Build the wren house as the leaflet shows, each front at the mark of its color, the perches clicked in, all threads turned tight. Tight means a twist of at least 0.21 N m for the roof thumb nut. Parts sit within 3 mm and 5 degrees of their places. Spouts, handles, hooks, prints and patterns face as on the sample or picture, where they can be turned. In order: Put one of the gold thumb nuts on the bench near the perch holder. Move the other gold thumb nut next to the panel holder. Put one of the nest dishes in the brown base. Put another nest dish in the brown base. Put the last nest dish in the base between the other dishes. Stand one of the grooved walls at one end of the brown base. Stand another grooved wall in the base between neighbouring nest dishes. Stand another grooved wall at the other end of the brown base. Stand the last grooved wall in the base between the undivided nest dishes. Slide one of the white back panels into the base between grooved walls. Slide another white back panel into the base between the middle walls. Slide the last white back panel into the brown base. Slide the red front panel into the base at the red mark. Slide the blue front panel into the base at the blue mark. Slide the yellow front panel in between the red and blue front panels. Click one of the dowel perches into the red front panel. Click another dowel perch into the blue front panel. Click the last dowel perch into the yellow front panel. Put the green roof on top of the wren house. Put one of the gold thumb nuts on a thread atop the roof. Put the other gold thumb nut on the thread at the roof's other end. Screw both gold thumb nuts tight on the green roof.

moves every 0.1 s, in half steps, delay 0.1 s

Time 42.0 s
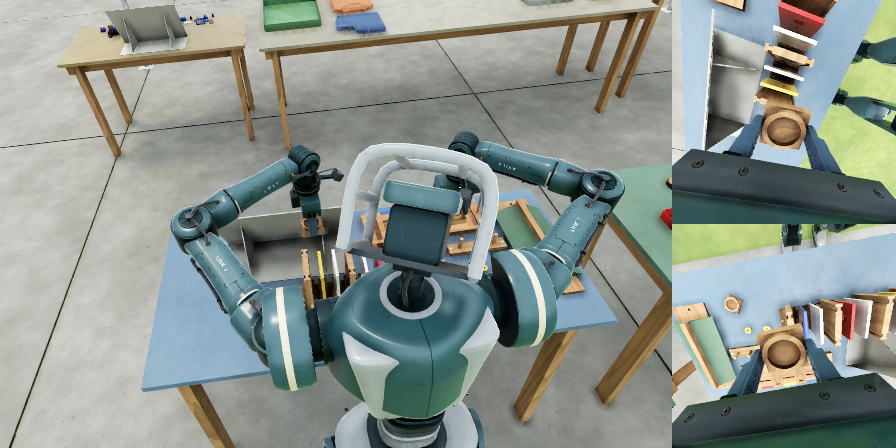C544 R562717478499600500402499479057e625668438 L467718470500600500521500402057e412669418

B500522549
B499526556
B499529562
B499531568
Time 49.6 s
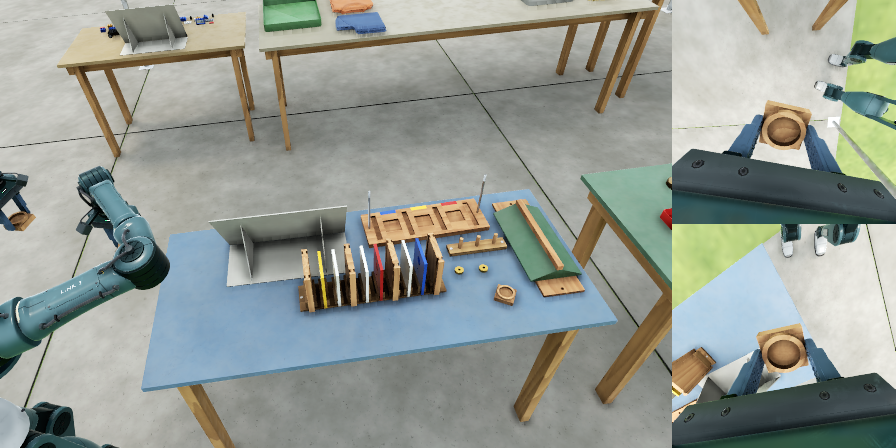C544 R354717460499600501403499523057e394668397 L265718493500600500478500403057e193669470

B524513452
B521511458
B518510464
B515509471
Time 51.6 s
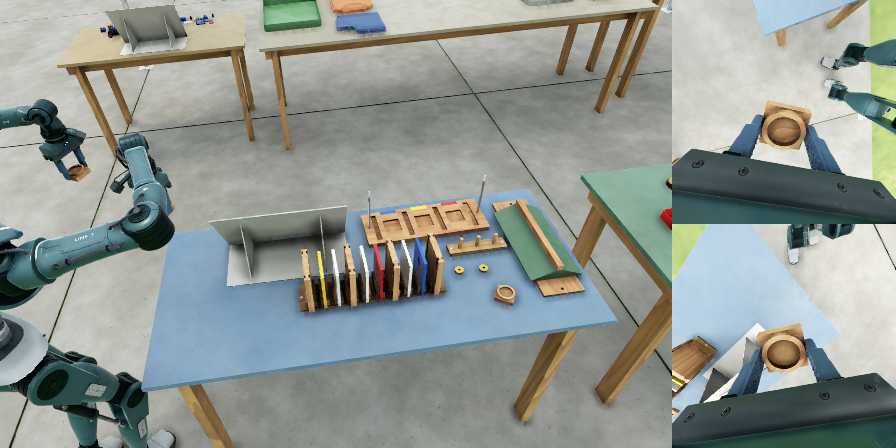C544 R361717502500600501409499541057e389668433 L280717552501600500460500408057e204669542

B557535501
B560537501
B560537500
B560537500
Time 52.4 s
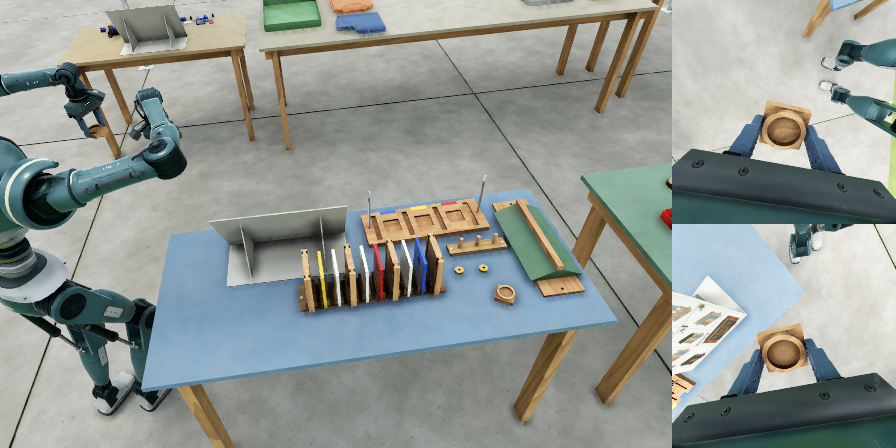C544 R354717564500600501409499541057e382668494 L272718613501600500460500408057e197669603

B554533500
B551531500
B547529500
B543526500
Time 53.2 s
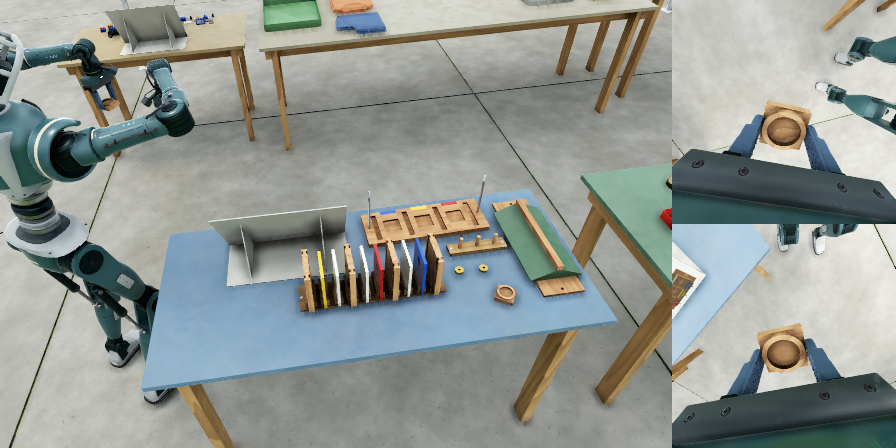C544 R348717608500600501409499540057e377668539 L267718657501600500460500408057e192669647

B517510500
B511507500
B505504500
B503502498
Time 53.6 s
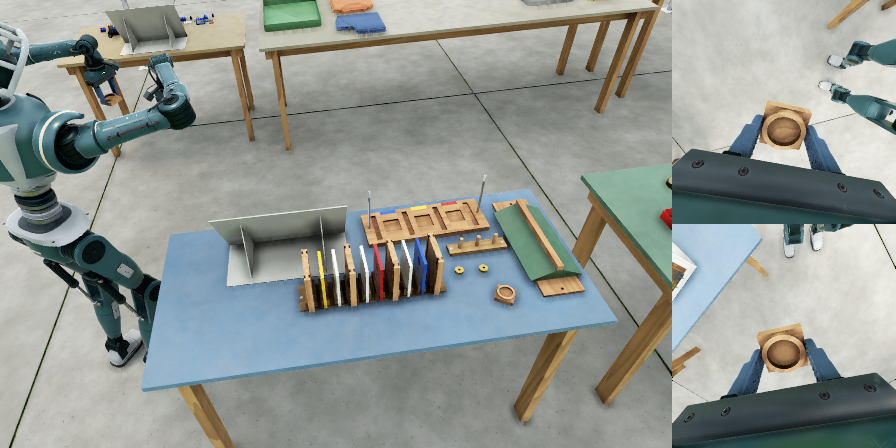C544 R348717615500600501409499540057e376668545 L266718664501600500460500408057e191669654

B504502492
B507504485
B511506479
B515508472
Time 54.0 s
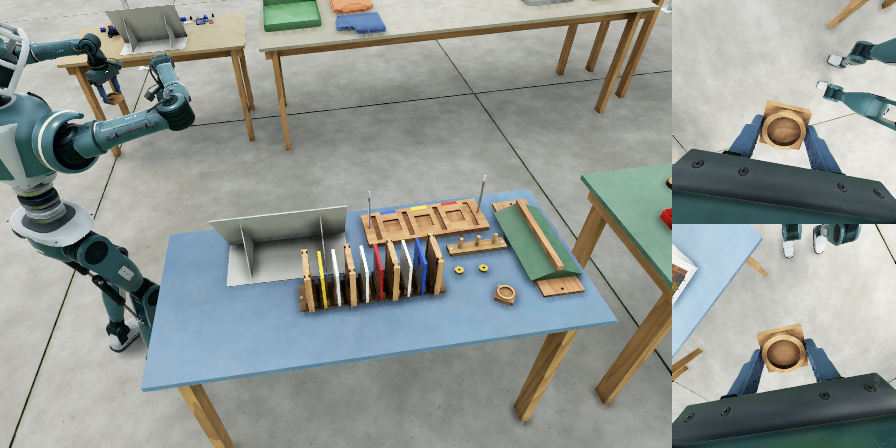C544 R350717613500600501410499544057e376668543 L271717666501600500456500410057e196669659

B519511465
B522513459
B524514454
B527515448
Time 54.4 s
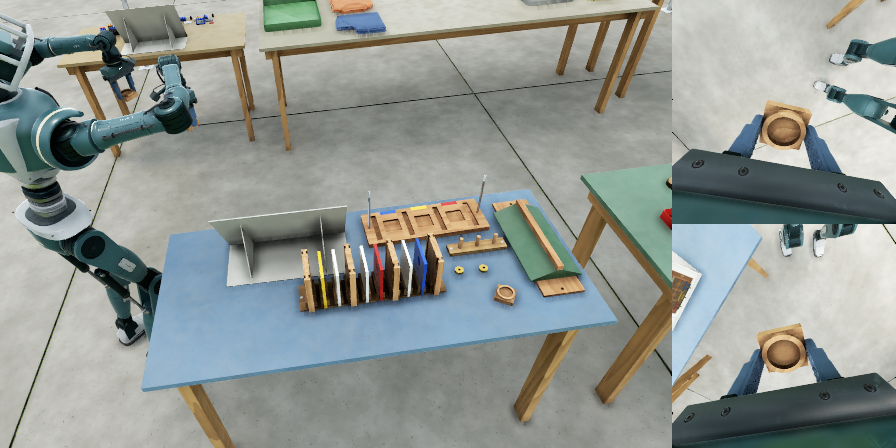C544 R358717610500600501416499555057e374668538 L285717672501600500446500416057e210669674

B530516443
B533517437
B535518434
B538519429
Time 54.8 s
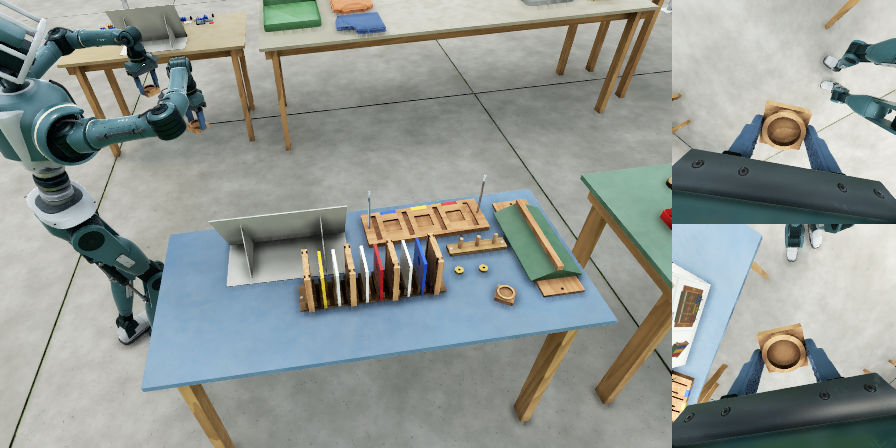C544 R368717604500600501428499569057e371668529 L309717678500600500431500428057e235669695

B539520426
B541521424
B542522422
B543522419
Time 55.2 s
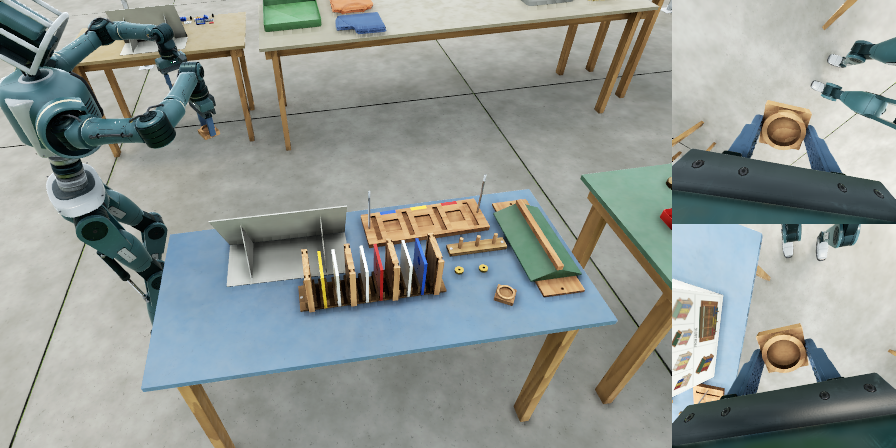C544 R380717593500600501446499584057e365668520 L340717679500600500416500446057e272669713

B543522418
B545522416
B544522417
B544522417
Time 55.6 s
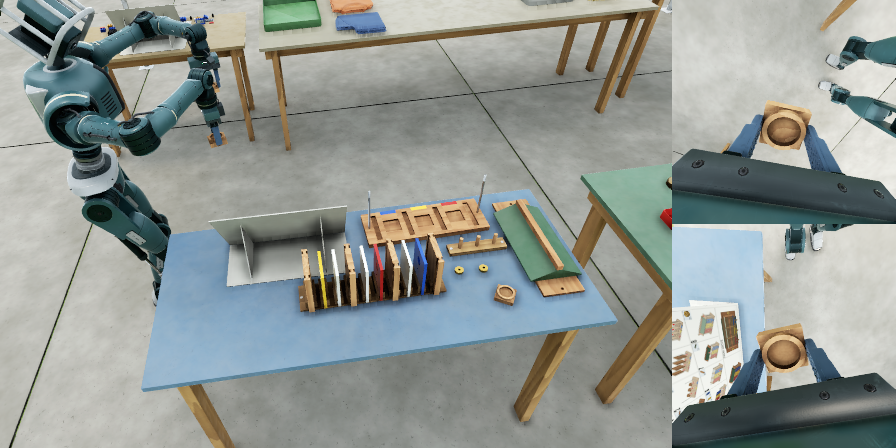C544 R389717579500600501470499595057e356668512 L372718672500600499405500469057e315669722

B543522419
B543522420
B542522421
B540520425
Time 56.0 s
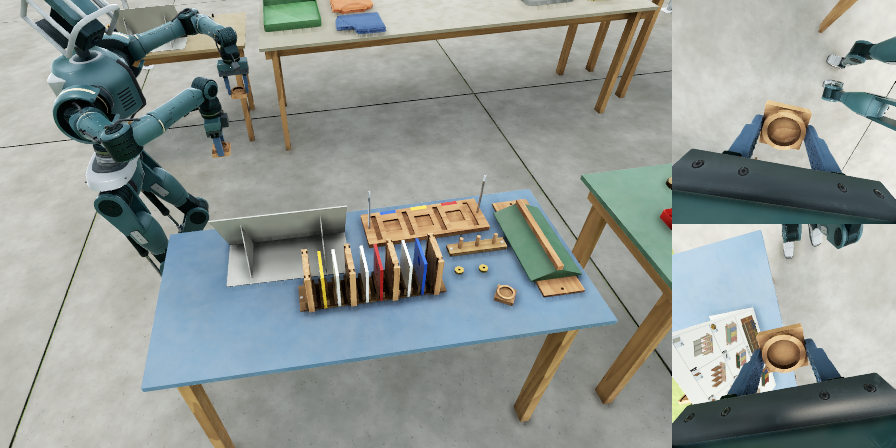C544 R394717564501600501494499600057e346668506 L401718658500600499400500493057e357669720

B538520428
B537519431
B534518435
B531517440
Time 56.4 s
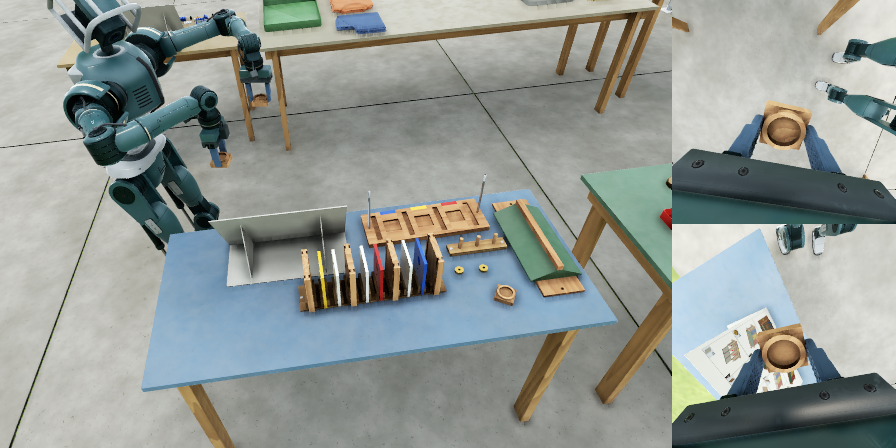C544 R396717549501600501515499599057e336668504 L422718640500600499401500515057e393669710

B528515446
B527514450
B524513456
B520511462
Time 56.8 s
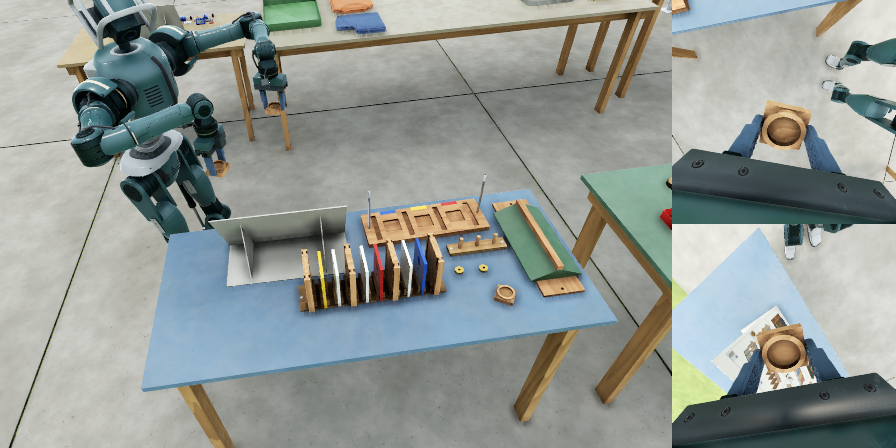C544 R395717539501600501530499595057e329668503 L435718625500600500405500530057e417669699

B516509468
B512507475
B509506481
B506504488
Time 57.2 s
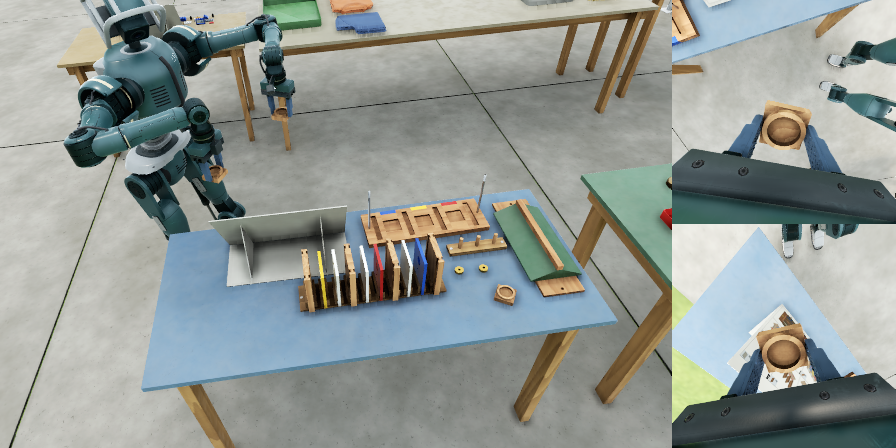C544 R393717534501600500538499593057e325668504 L440718616500600500407500537057e428669691

hold
B501501499
B501502499
B502504498
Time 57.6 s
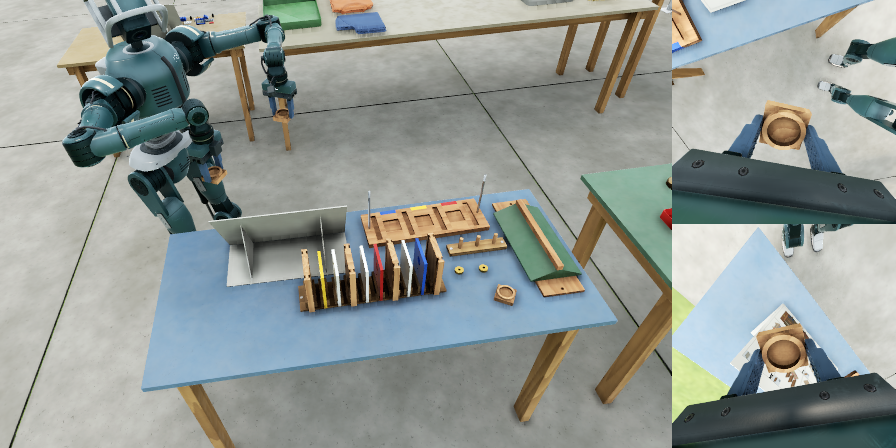C544 R393717533501600500539499592057e324668504 L441717615500600499408500538057e430669690

B503506496
B505507495
B506509494
B506511493
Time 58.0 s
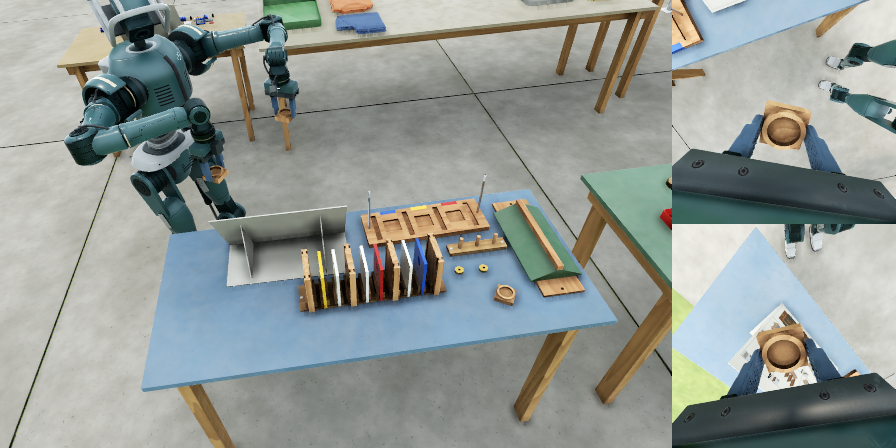C544 R395717534501600500540499592057e326668506 L444717615500600499408500540057e434669691

B507513491
B508514490
B509515490
B510517489
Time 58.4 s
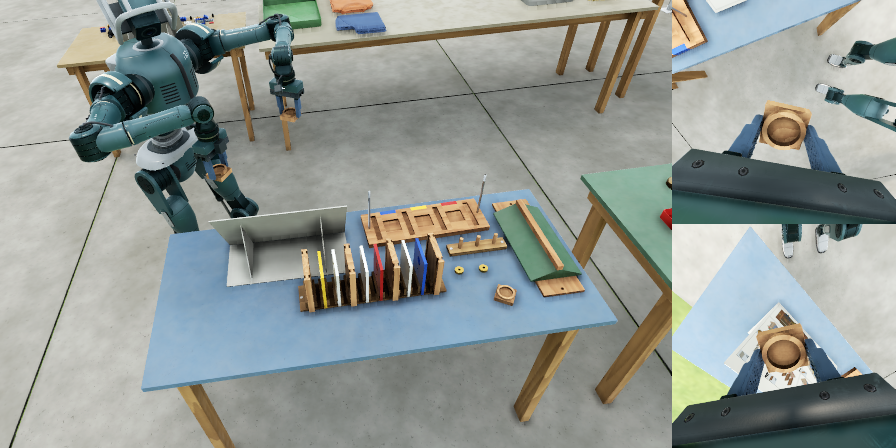C544 R397717536501600500543499590057e327668510 L449718616500600499409500542057e441669691

B511519487
B511520486
B512521486
B513522485
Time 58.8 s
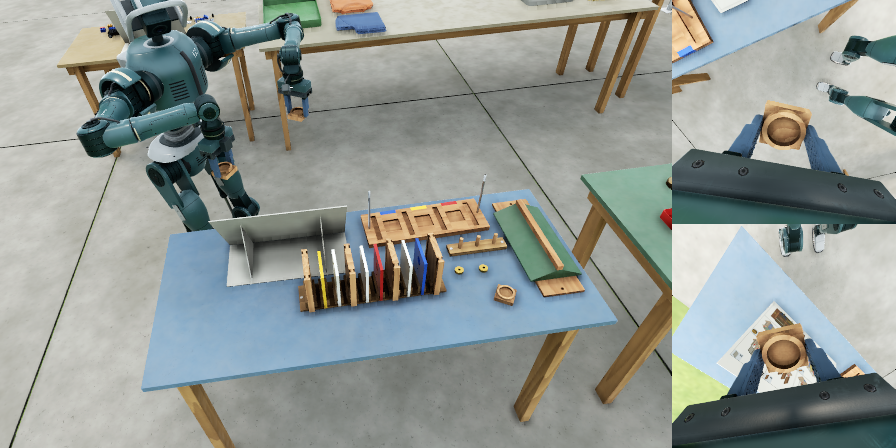C544 R401717539501600500547499589057e330668515 L456717617500600499411500546057e451669692

B514524484
B515525483
B516527482
B517528481
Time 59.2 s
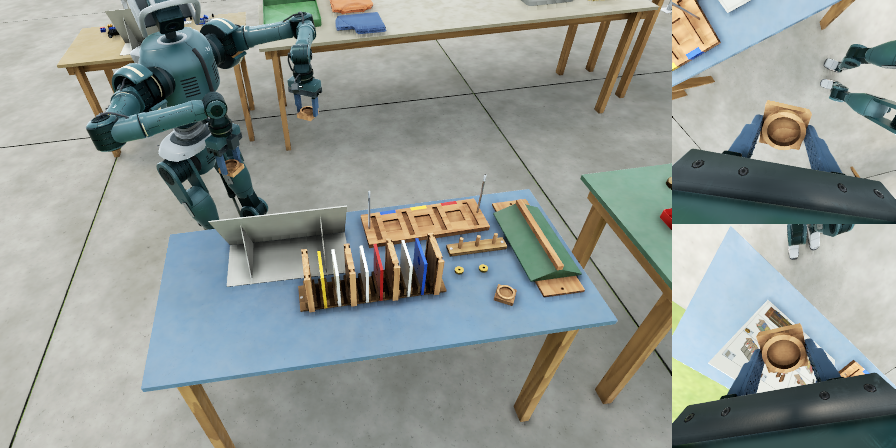C544 R407717542501600500551499586057e335668522 L465717617500600499414500551057e464669693

B517529480
B518531479
B519532478
B519532478
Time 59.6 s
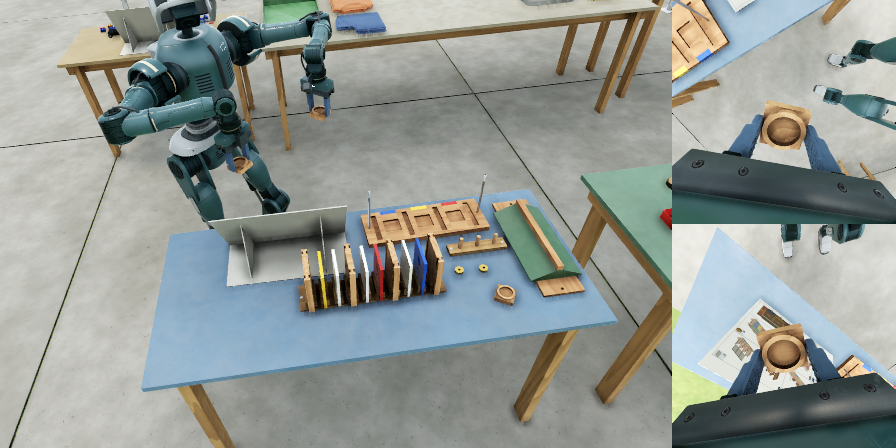C544 R413717545501600500556499583057e340668530 L477717616500600499417500556057e481669692

B520533477
B520534477
B521535476
B521536476
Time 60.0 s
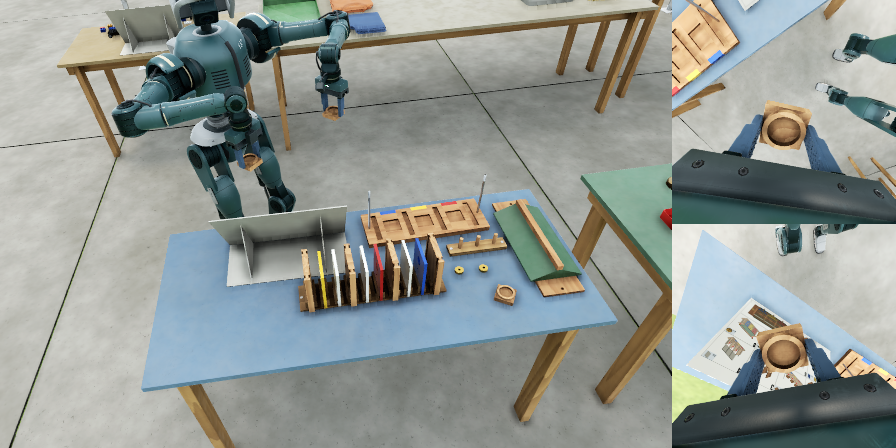C544 R421717549501600500562499578057e347668539 L489717615500600499421500562057e498669690

B522537475
B522537475
B522538474
B523538474
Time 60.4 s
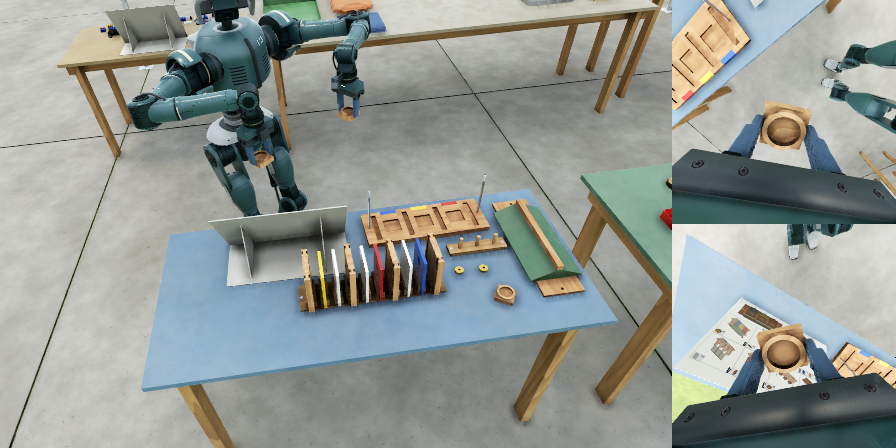C544 R430717552501600500568499573057e355668548 L503718612500600500426500568057e518669687

B523539474
B523539474
B523540473
B524539473
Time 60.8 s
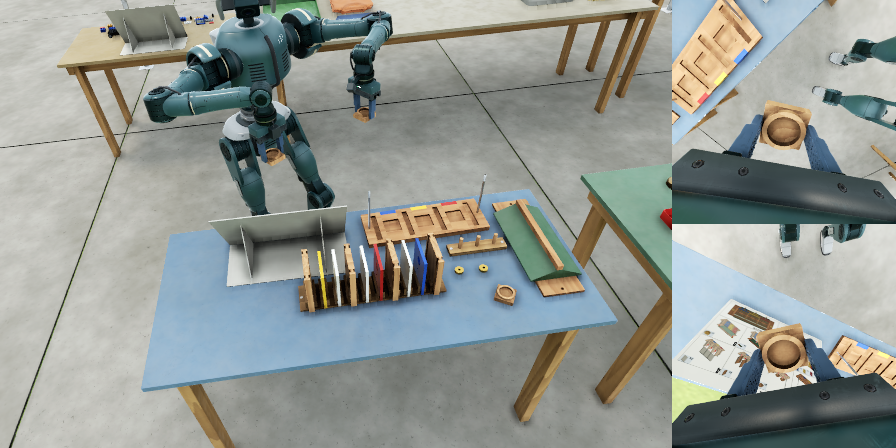C544 R439717554501600500574499567057e365668557 L517717609500600500432500574057e538669682

B524539473
B524540473
B524540473
B524540473
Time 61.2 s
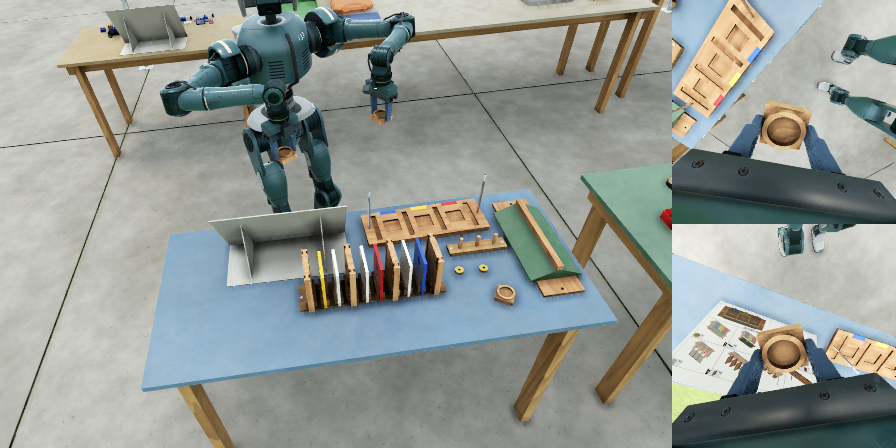C544 R449717556501600500579499561057e375668564 L531718604500600500439500579057e558669675

B524540472
B523539473
B523539474
B523539474
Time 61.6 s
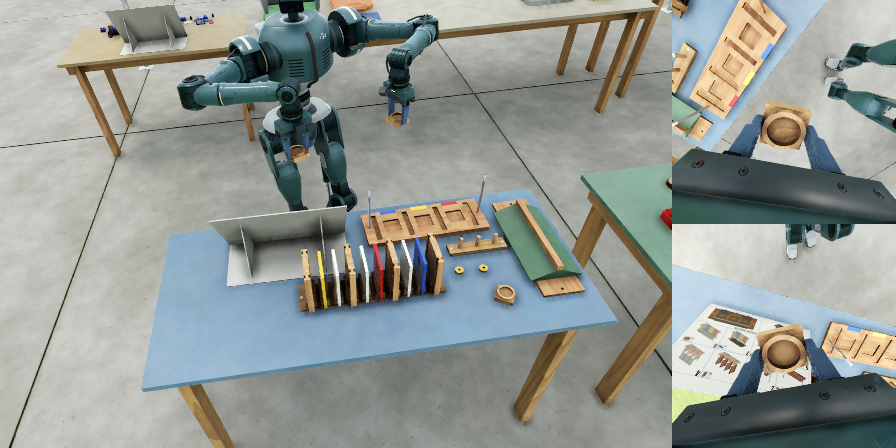C544 R459717557501600500584499554057e385668571 L545718598500600500445500584057e578669666

B523539473
B523538473
B523538474
B522537475
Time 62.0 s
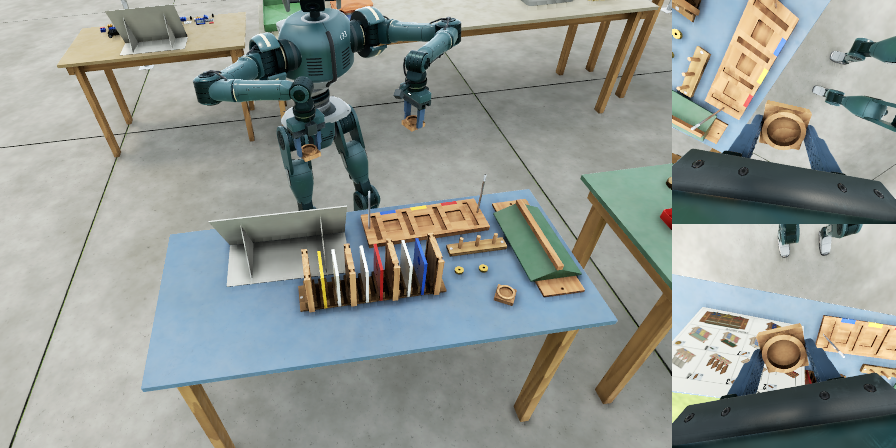C544 R468717557501600500588499547057e396668577 L557718591499600500452500588057e596669656

B521536476
B521536476
B521535476
B520534477
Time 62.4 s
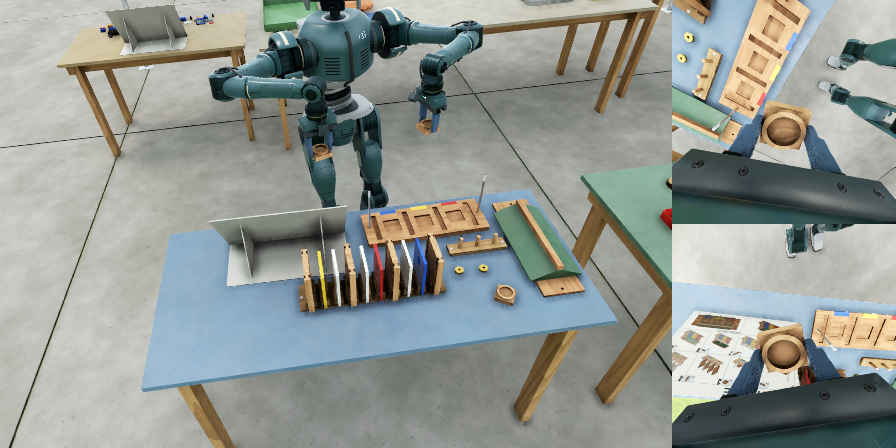C544 R477717556501600500591499540057e407668582 L568718583499600500459500591057e612669646

B519533478
B519532478
B519531478
B518530479
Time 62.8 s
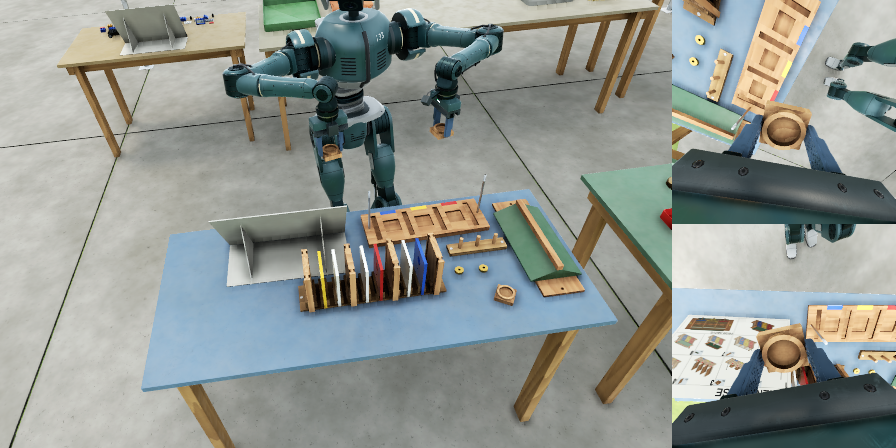C544 R485717555501600500594499534057e417668586 L578717576499600500465500594057e625669635

B517529480
B516528482
B516527482
B515525483
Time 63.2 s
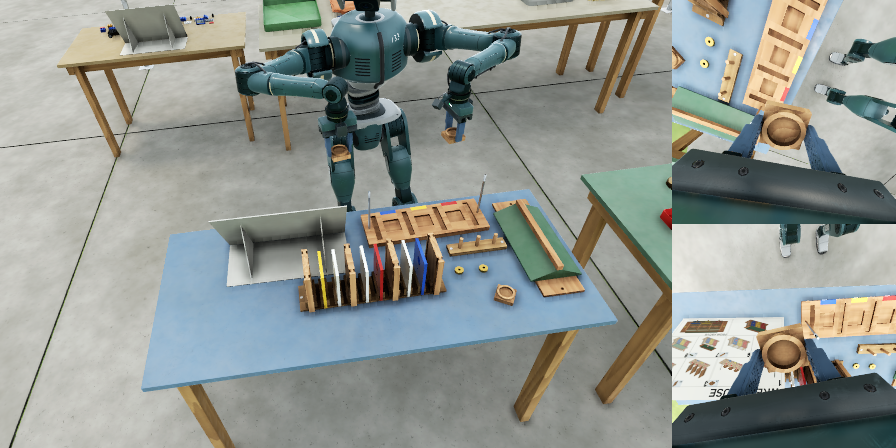C544 R492717554501600500596499529057e426668588 L586718569499600500471500596057e637669625

B514524483
B513523485
B512521486
B512520487
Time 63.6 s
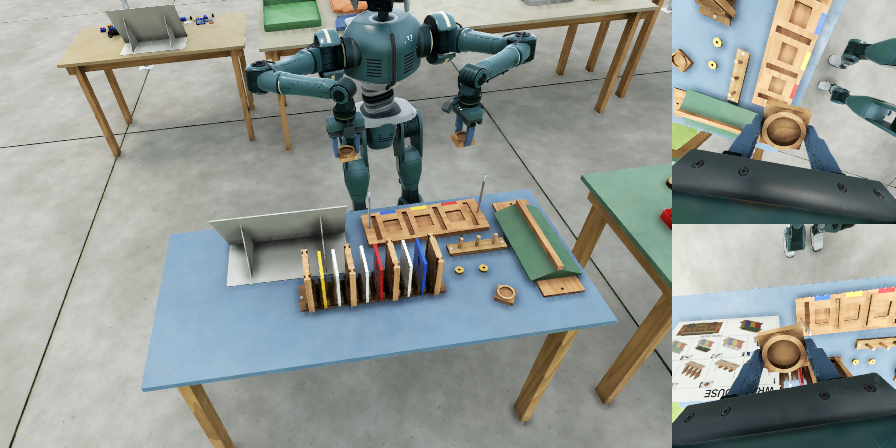C544 R498717552501600500597499524057e433668590 L592717563499600500476500597057e645669617

B511518487
B510517488
B509516489
B507514491
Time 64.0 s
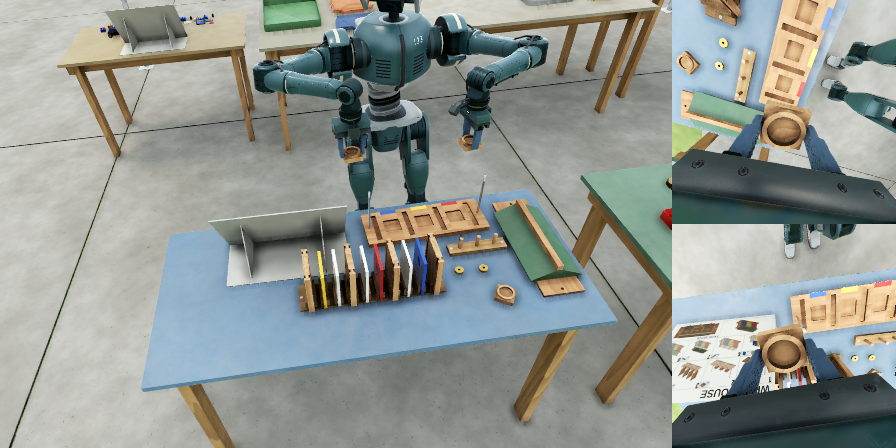C544 R501717551501600500598499521057e437668591 L596718559499600500479500598057e650669611

B506512492
B506510493
B506509494
B504507495
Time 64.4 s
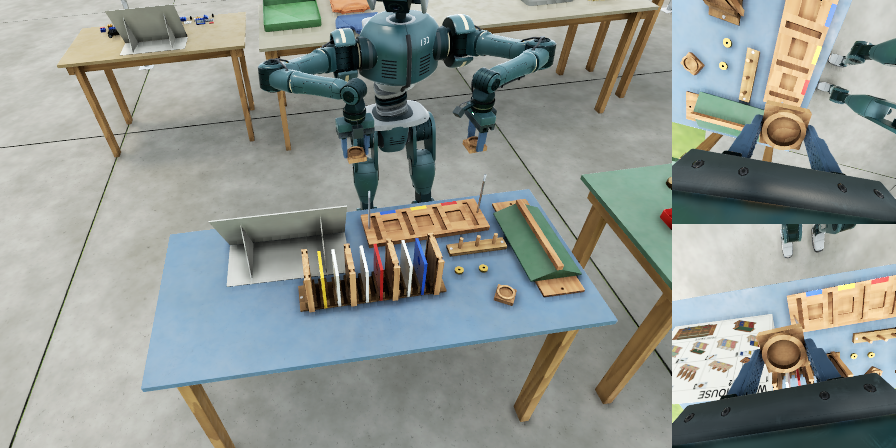C544 R504717550501600500598499518057e442668591 L599717555499600500481500598057e655669606

B503505496
B502504498
hold
hold
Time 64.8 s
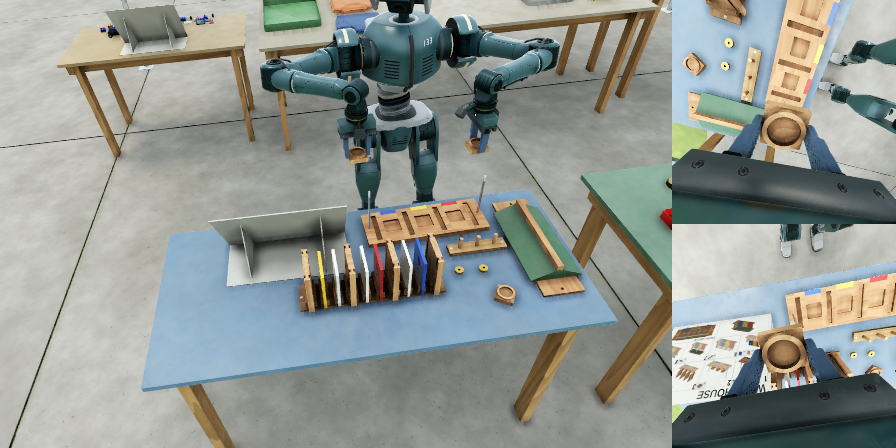C544 R505717550501600500598499517057e443668592 L600718554499600500482500598057e657669604

hold
hold
hold
hold
R511516499 L516500506
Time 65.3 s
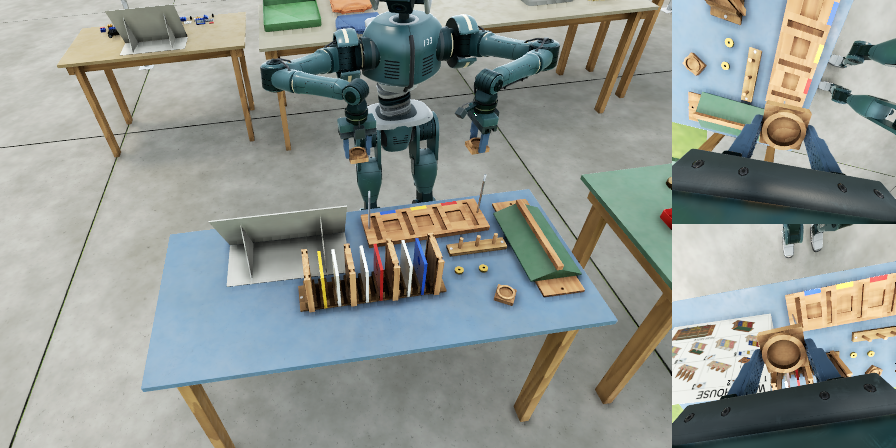C544 R505717550501600500598499517057e443668592 L600718554499600500482500598057e657669604

R524534500 L536500513
R543560500500502500500 L565500523
R558582498 L590500531
R565594499500502500500 L602500536
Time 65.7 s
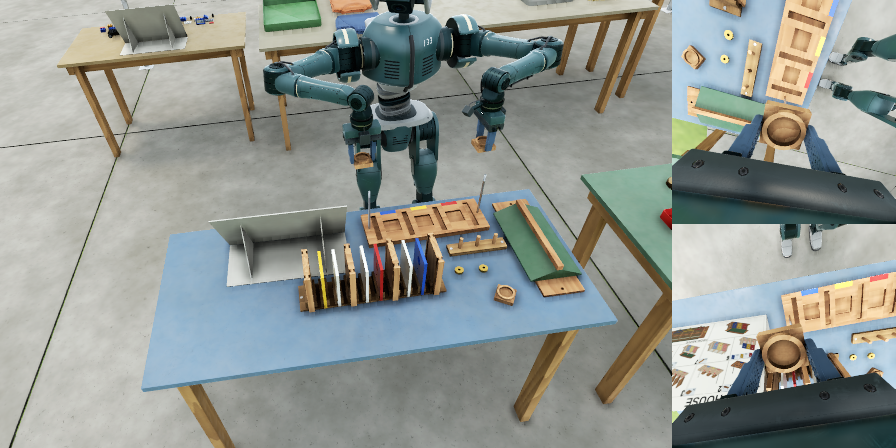C544 R512727550500600500599500516057e449672586 L610717558499600499482500598057e666670613

R566594497500504500500 L603500537
R564598497e553532464 L603500537
R559600499498502499500 L605500539e546506578
R548600500498502499500 L603498537e539500577
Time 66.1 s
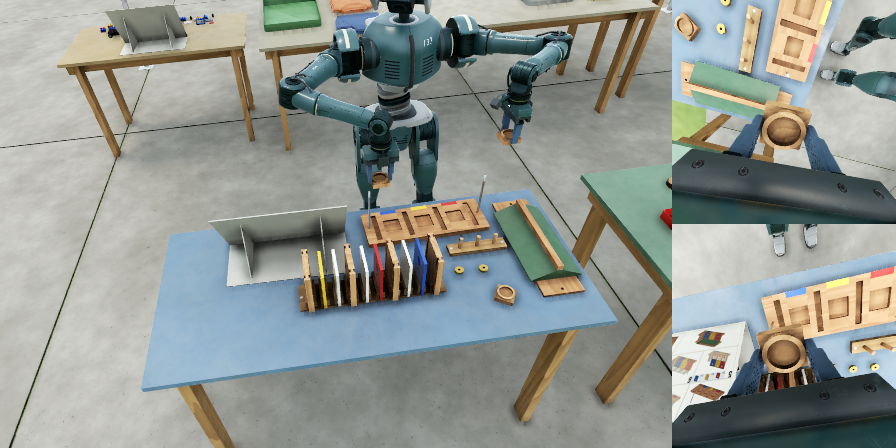C544 R526749549500600500599500514057e461680578 L633718566499600499482500598057e678672630

R538604499 L602498536
R525608498 L589500533
R517608496 L573500527501500498500
R508602499 L551500518
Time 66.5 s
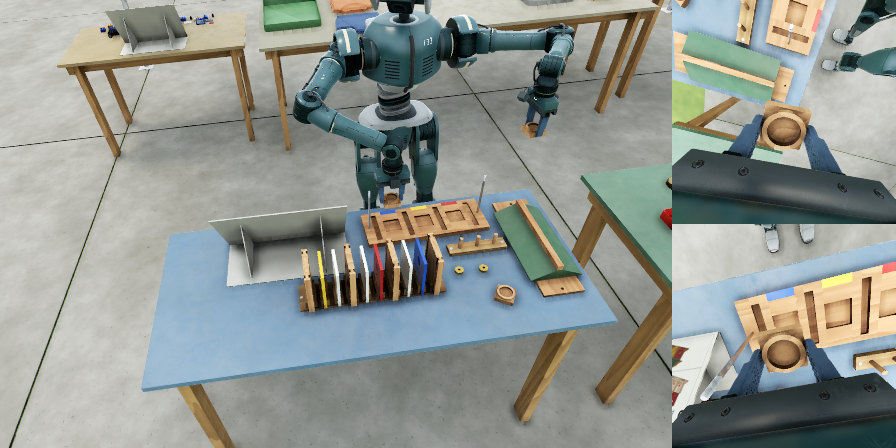C544 R534772548500600500599500513057e470692575 L654717574499600499482501598057e684674644

R503586500 L530500511
R498562499 L516500506
R497540500
R500520500 L503500500
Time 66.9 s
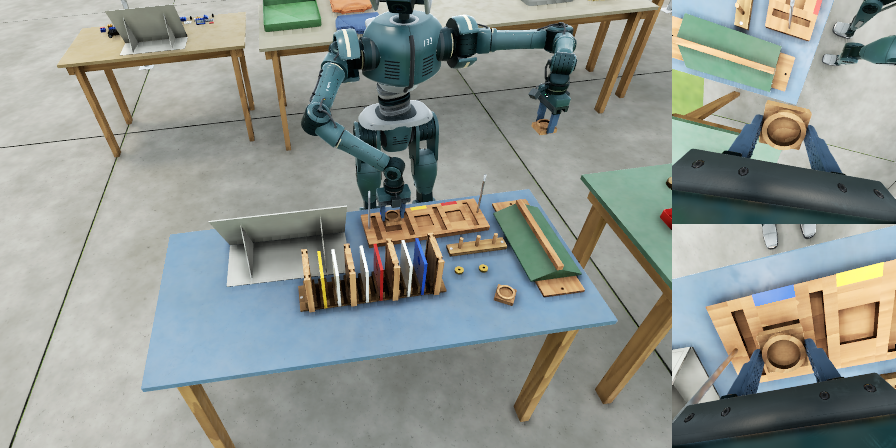C544 R534789548500600500599500513057e474700575 L660717576500600500482500598057e684675647

R500508500
hold
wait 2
R500500500
R501504498
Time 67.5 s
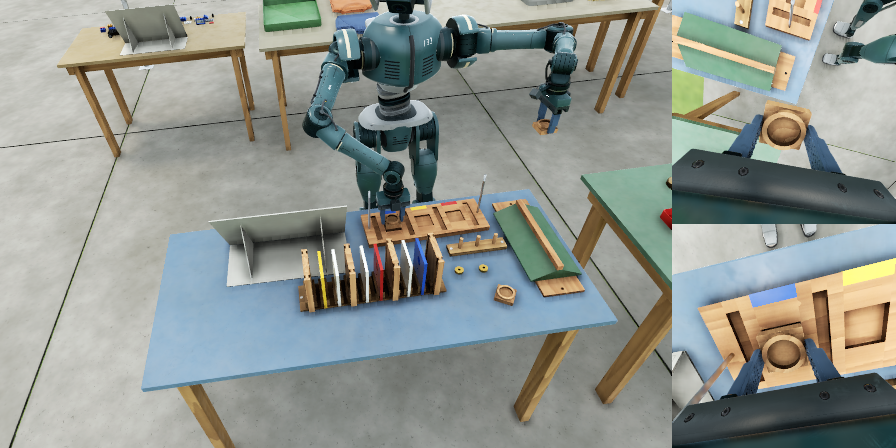C544 R534791548500600500599500513057e474701575 L661718576500600500482500598057e684675647

R503506500
R503506500503502500500
R501508498
R500508500
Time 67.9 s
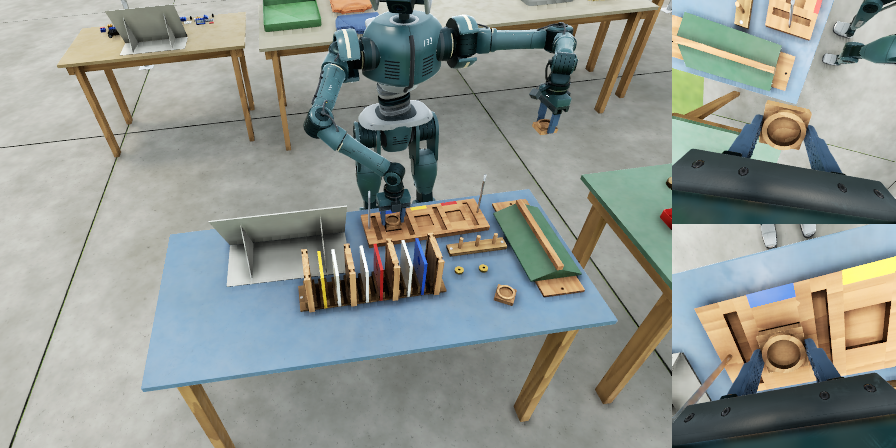C544 R535792548500600501599500512057e475702575 L661717576500600500482500598057e684675647

R500508500
R500510500
R500510500
R500510500
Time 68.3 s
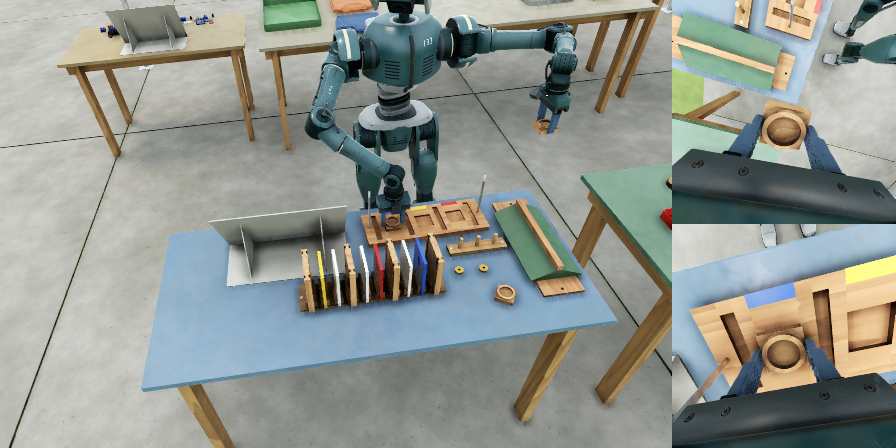C544 R535795548500600501599500512057e476703576 L660717576500600500482500598057e684675647

R500508500
hold
hold
R500502500500500500513
hold
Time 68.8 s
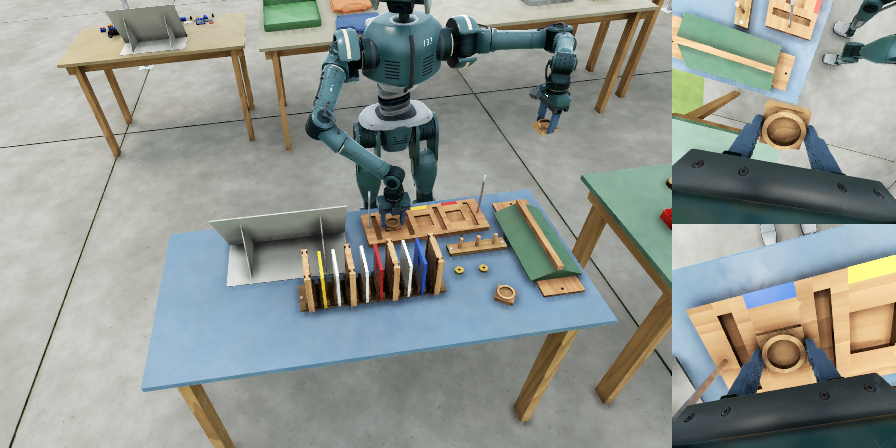C544 R535795548500600501599500512057e476703576 L660717576500600500482500598057e684675647

hold
hold
R500496500 L496500499
R500480500 L483506495
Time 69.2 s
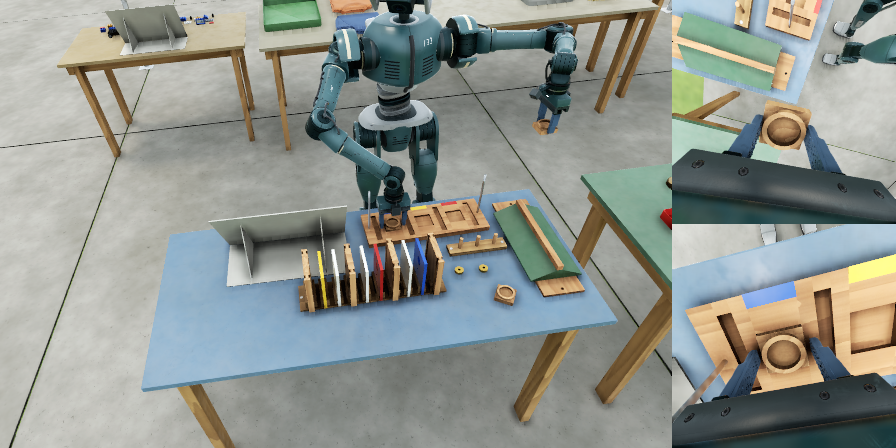C544 R535795548500600501599500512070e476703576 L660717576500600500482500598057e684675647

R500458500 L465516491
R500424500 L438530483
R500396500 L415542476500502500500
R500384500 L403546474
